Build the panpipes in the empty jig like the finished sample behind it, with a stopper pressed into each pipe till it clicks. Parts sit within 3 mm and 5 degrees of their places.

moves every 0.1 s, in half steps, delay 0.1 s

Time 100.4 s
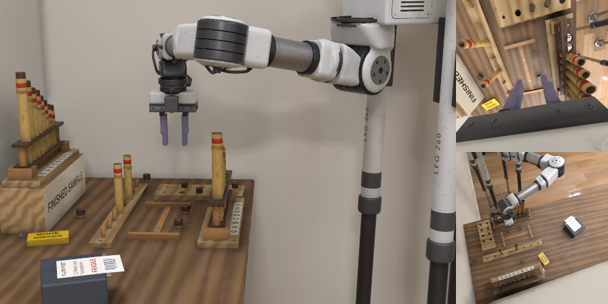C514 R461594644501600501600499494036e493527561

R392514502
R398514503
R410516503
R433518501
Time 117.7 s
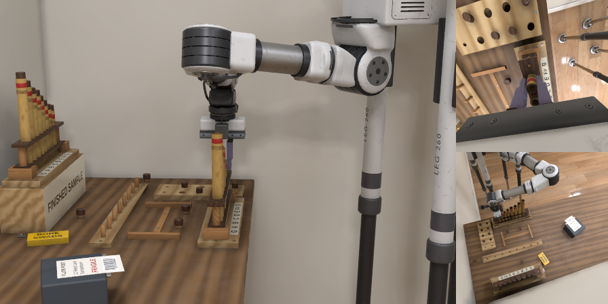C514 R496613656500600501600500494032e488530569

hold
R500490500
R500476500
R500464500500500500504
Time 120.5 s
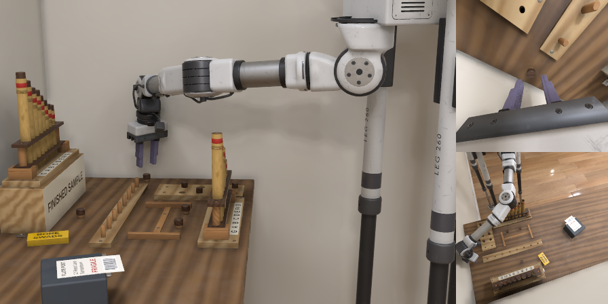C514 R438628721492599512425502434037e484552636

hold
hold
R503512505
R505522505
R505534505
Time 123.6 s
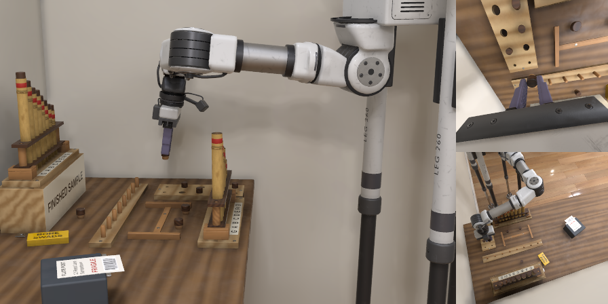C514 R459606678486599499508500400021e482529589

R544450407498446498500
R544450407500446498500
R544450407500446498500
R544450407498448498500
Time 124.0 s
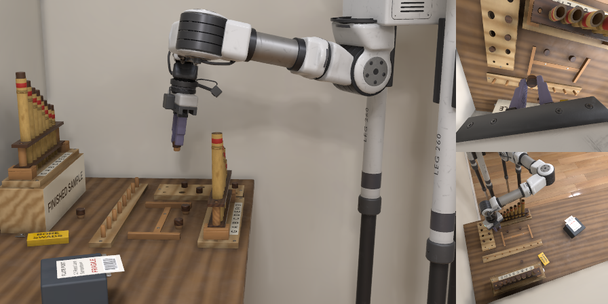C514 R469595658488599494546500411021e490520572

R544450407498448500500
R544452407500446500500e560470420
R544452407500444498500e559498416
R544452407500442498500e564500421
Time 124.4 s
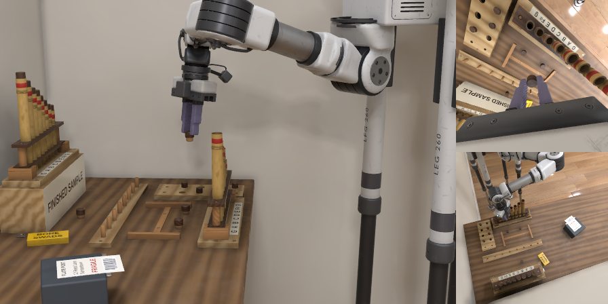C514 R478585638491599490576501435021e502514555

R544452411498440498500e571486428
R540456418498434498500
R536462428500434498500
R533470433500456500500
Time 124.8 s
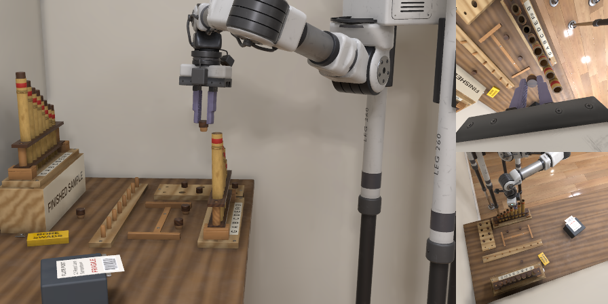C514 R487575620497599487597500477021e518510541

R530476437498480500500
R520490457498490500500
R510502480500494498500
R503506494
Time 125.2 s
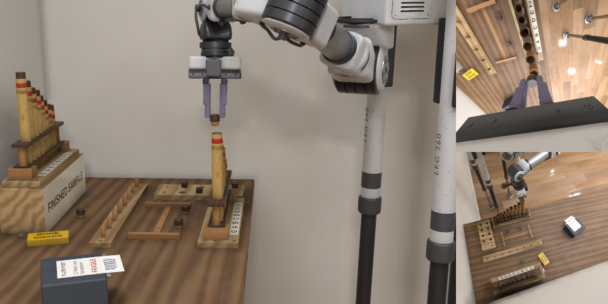C514 R492571609499599486600500493021e528510534

R500504498500498500500
R500502500
hold
hold
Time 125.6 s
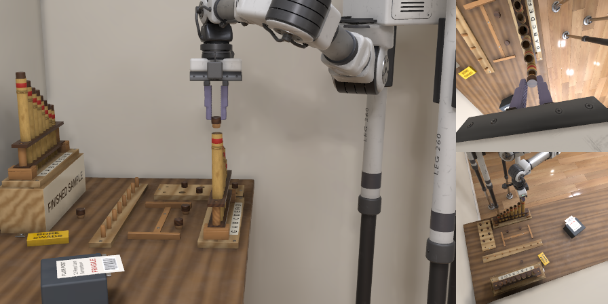C514 R493572609500599486600499494021e528510534

hold
R500508500
R502516500
R502520500
R500518500
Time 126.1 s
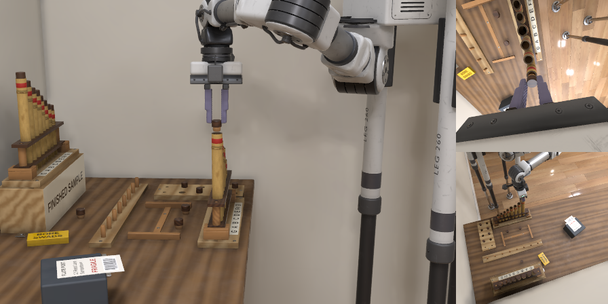C514 R493575609500599486600499494021e528511534

R500516500
R500512500
R500506500
R500502500
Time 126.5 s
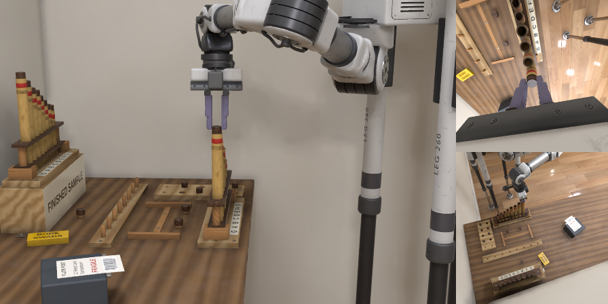C514 R493577609500599486600499494021e527512534

hold
hold
R500502500500500500514
hold
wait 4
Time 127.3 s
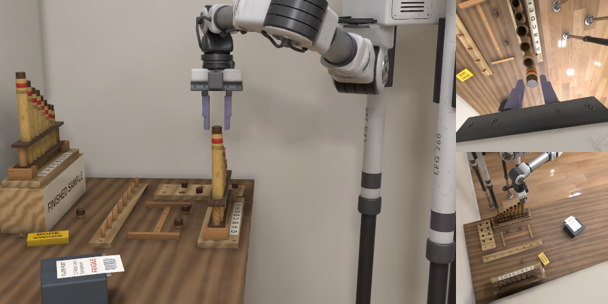C514 R493577609500599486600500494035e527512534

R500492500
R500478500
R493468503500502500500
R484464507500508500500
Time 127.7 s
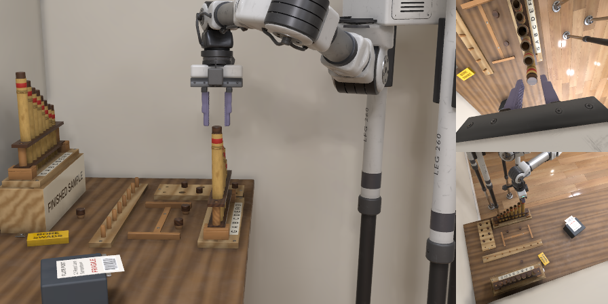C514 R492573609500599486600500493035e528510534

R465478514500514500503
R441506523500520500500
R423532532500528500500
R414550534500538500500
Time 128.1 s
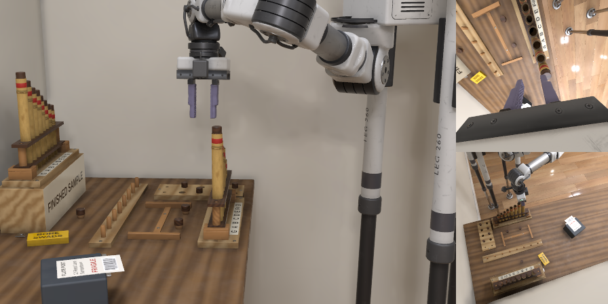C514 R481573614498599487598499478037e519512539

R412560534500540502500
R412562536500534502500
R412562536500528502500
R412564536500528502500
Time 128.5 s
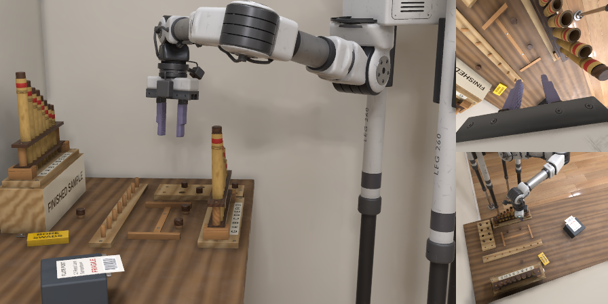C514 R462586621495599488589499454038e505521548

R414564534500528502500
R414562534500528502500
R412562536502528502500
R412562536502528500500
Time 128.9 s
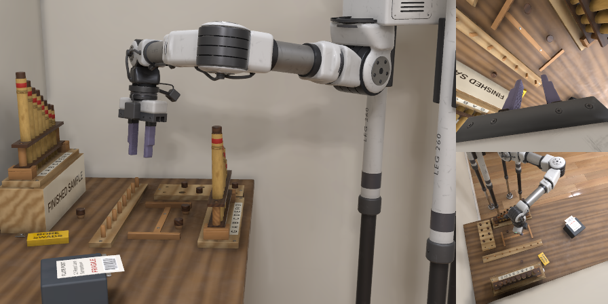C514 R443600629492599489577499437038e494530559

R412562534500528500500
R412562536500528502500
R414564536502532502500
R414564536502538502500
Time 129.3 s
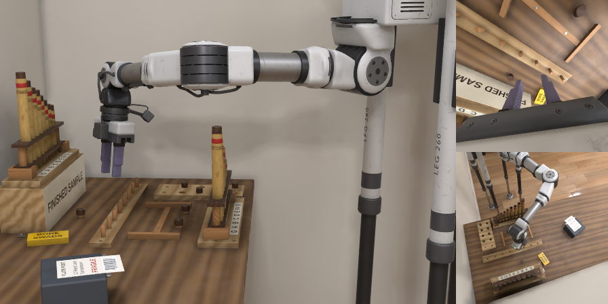C514 R424614636491599491562499421038e486540573

R418562533500536502500
R425560530500524502500
R445550524502512502500
R469536512502506502500
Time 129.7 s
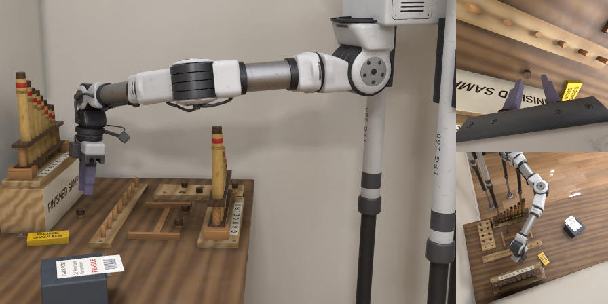C514 R409626643489599493546499411038e481549588

R487522506
R494508501500502502500
R498502500
R500500500
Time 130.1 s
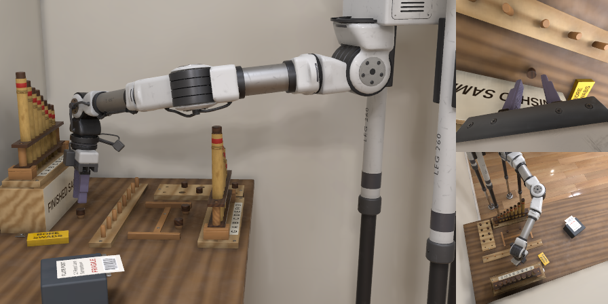C514 R407629643488599494544500410038e481551590

hold
hold
R500508500
R500518500
R500528500
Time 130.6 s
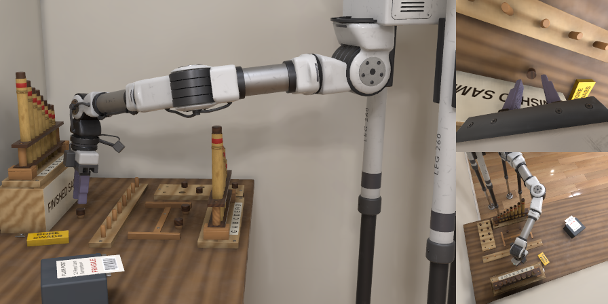C514 R407631643488599494544500410038e481551590

R500532502
R502528500
R502520500
R500510500
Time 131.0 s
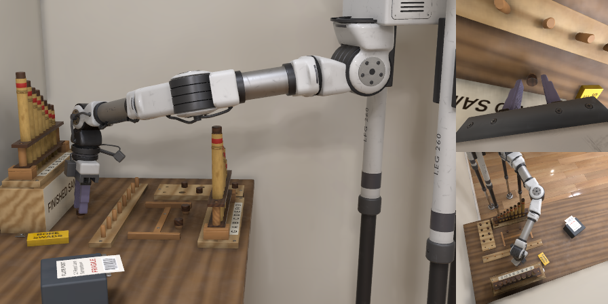C514 R407637643488599494544500410038e481555591

hold
R500500500
R500500500500500500480
hold
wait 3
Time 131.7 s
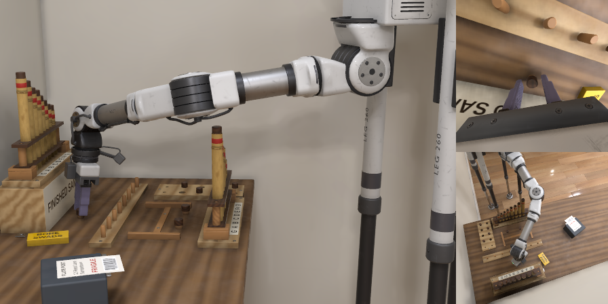C514 R407637643488599494544500410027e481555591

hold
hold
hold
R500488500
R502474498
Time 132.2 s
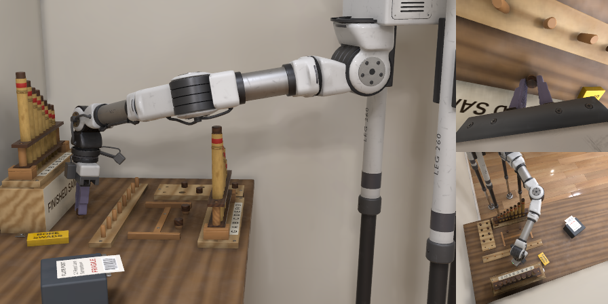C514 R407636643488599494544500410021e481554591

R511464496500498500500
R526460493500494500500
R548450485500486500500
R570444477500478498500
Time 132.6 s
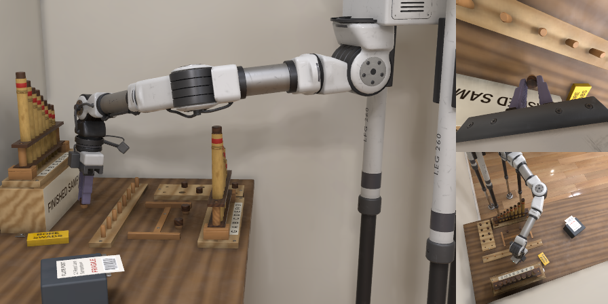C514 R413627642487599493549500413021e482548584

R583442471500468498500
R587442472500462498500
R587442472500462498500e528466436
R589444472500466498500
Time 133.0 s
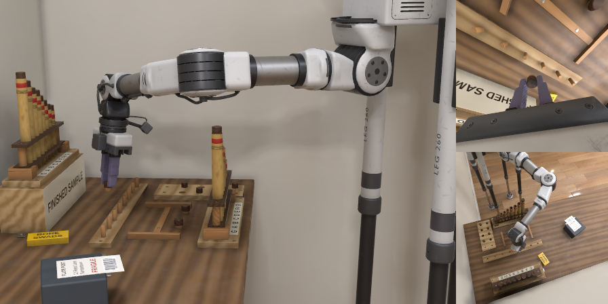C514 R431614636490599491569500428021e488539569

R589446470500470498500
R589444470498472498500
R589442472498470498500
R589444472500470498500
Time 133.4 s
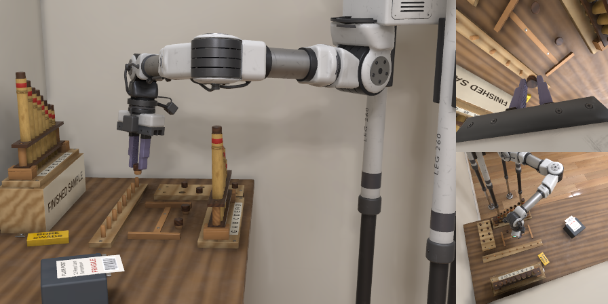C514 R450602630492599488583500445021e495531557

R587444472500470498500
R587444472500470498500
R589444472500470498500
R589444472500468498500
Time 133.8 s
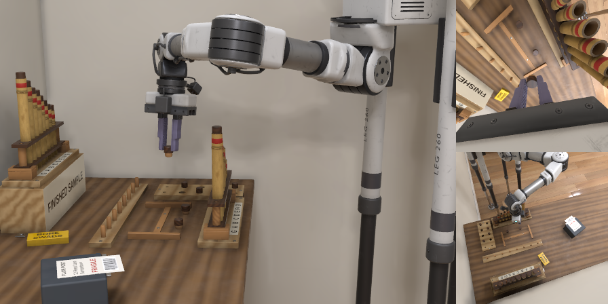C514 R469590624495599487594500465021e505522548

R589444472500460498500
R588446474500456498500
R578456476500470498500
R561468481498486498500
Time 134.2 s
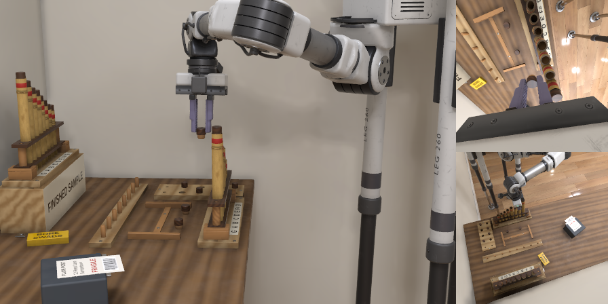C514 R488579618499599487600500490021e516514540

R537486489
R517502495500496498500
R506506499
R502504500
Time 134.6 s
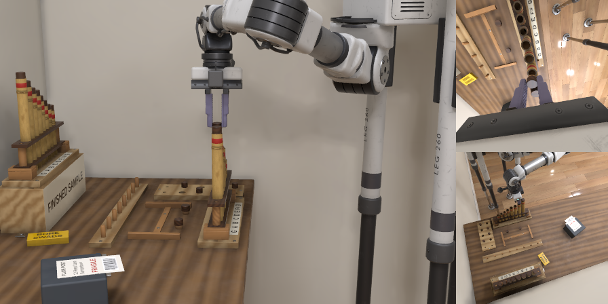C514 R493578616500599486600499494021e519513538

R500502500
hold
hold
R500508500
R500514500
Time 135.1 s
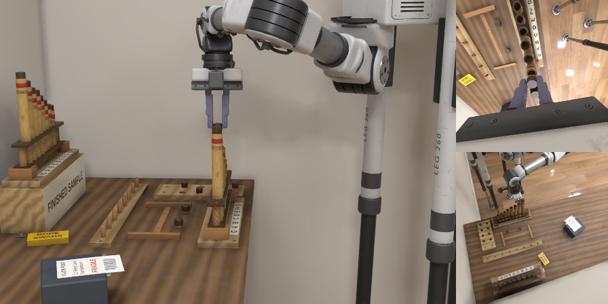C514 R493578616500599486600499494021e519514538

R500516500
R500516500
R500516500
R500514500
